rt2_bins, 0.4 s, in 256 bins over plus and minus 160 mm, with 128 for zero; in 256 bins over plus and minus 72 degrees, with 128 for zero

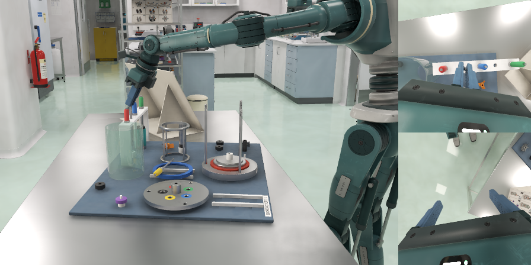R 407 -88 414, 0 0 -100, 0 100 0, 110. L 523 677 203, 42 21 -88, 45 -89 0, 7. Base. Camera -606 1423 474, 70 -66 -27, -68 -73 0

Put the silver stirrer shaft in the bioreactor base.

0 128 128 128 128 128 128 0 128 128 174 128 128 128 255 128 128 128
